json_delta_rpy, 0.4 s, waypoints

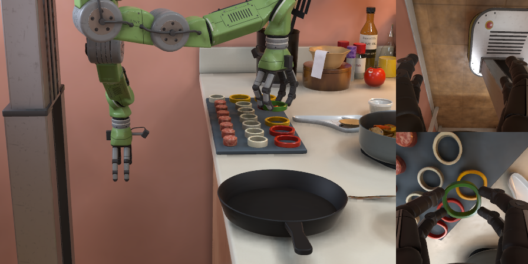R 531 -44 996, 1 1 -100, 79 61 1, 50, tips 19 -33 146, 18 33 147, -18 33 146, -18 -34 146. L 86 284 679, 0 0 -100, 0 -100 0, 126, tips 18 74 147, 18 -74 147, -18 -74 147, -18 74 147. Base. Camera 259 -1703 1455, 4 95 -31, 100 -4 0

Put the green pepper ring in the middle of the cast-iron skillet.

{"right": {"position": {"x": -20.5, "y": -155.5, "z": -1.4}, "rotation": {"roll": -0.5, "pitch": 0.5, "yaw": 0.0}, "grip": 0.28, "thumb": {"thumb_x": -0.1, "thumb_y": 4.8, "thumb_z": -0.5}, "index": {"index_x": 0.0, "index_y": -7.3, "index_z": -1.4}, "middle": {"middle_x": 0.0, "middle_y": -7.7, "middle_z": -1.3}, "ring": {"ring_x": 0.0, "ring_y": 8.3, "ring_z": -1.3}}, "left": {"position": {"x": 0.1, "y": 0.0, "z": -0.1}}}
